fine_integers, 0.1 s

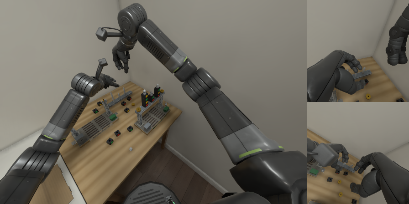R 601 12 343, 0 -1 -100, 87 49 -1, 33, tips 15 23 124, 23 71 126, 6 71 125, -10 40 66, -22 39 59. L 642 74 237, 40 -59 -70, -86 -51 -5, 26, tips 15 -26 124, 23 -67 125, 6 -67 125, -10 -40 66, -22 -39 59. Base. Head -14 41. Camera 108 -13 590, 68 -18 -71, -24 -97 2
60118,1244,34278,15807,27122,-213,3287,1488,2312,12406,2332,7128,12550,610,7070,12508,-972,4014,6611,-2153,3943,5922,64190,7397,23684,22676,-13156,9874,2589,1470,-2585,12433,2341,-6660,12484,641,-6690,12521,-972,-4004,6582,-2164,-3898,5939,0,0,0,-2401,7182

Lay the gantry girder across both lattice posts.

60437,856,34123,15822,27178,-161,3300,1502,2253,12409,2282,7154,12519,600,7095,12508,-975,4022,6589,-2136,3941,5924,64511,7044,23526,22727,-13161,9829,2569,1493,-2652,12353,2339,-6666,12482,639,-6696,12518,-975,-3995,6581,-2147,-3900,5947,2433,-3480,-938,-2405,7181
